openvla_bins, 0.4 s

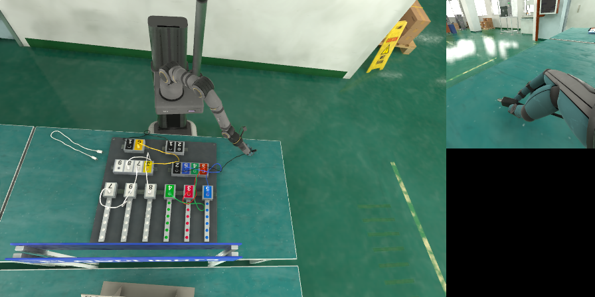R 181 17 1554, 58 16 80, 31 86 -40, 1, tips 13 29 104, 14 50 105, 5 37 59. Base. Camera 1366, 15 -46 -88

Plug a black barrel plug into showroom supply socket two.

124 104 82 130 86 131 0 128 126 129 128 130 128 128 128 126 128 128 128
